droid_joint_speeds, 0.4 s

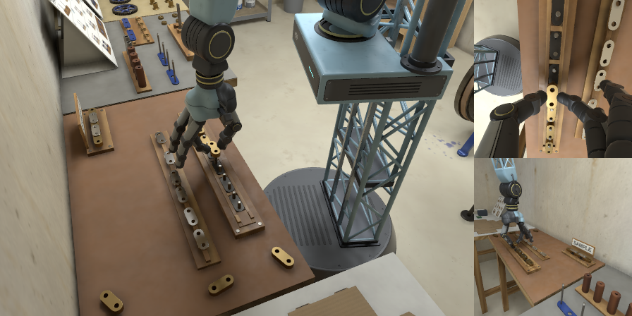R joints -32 27 1 137 -2 15 17, 424 238 71, 1 1 -100, 95 32 1, 17, tips 0 -23 176, 30 95 176, 0 17 178, -30 95 177. Torso joints 536. Camera 404 949 672, -4 -74 -67, -100 6 -1

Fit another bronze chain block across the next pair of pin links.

[-0.05, 0.05, -0.04, -0.02, 0.00, -0.02, 0.04, 0.99, 0.000, 0.000, 0.000, 0.000, 0.000, 0.000, 0.000, 0.000, 0.000, 0.000, 0.000, 0.000, 0.000]
